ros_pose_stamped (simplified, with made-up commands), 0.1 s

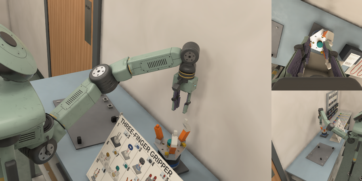R 787 -136 278, 1 0 -100, 35 -94 0, 32. Base. Camera -15 -936 1014, 49 70 -52, 84 -53 9
pose: {position: {x: 0.7869, y: -0.1364, z: 0.2782}, orientation: {x: 0.984, y: 0.179, z: 0.006, w: 0.001}}
gripper: {position: 0.0323}
base: {forward: 0.0000, left: 0.0000, turn_left: 0.000}

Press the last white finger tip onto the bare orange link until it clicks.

pose: {position: {x: 0.7809, y: -0.1148, z: 0.2722}, orientation: {x: 0.948, y: 0.318, z: 0.005, w: 0.004}}
base: {forward: 0.0000, left: 0.0001, turn_left: 0.000}
